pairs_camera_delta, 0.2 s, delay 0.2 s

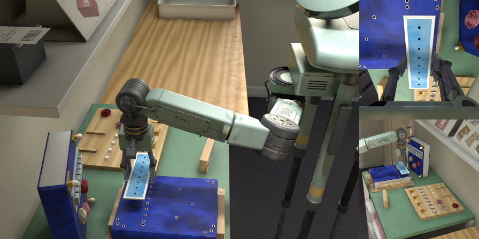R -111 144 1053, 1 81 58, -99 -6 9, 56. Base. Camera 867, -1 -81 -58

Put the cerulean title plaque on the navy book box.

position x=+23 y=+41 z=-27 rotation rx=-0.1 ry=-0.1 rz=-0.4 grip=-6 | base forward=+0 left=+0 turn_left=+0.0
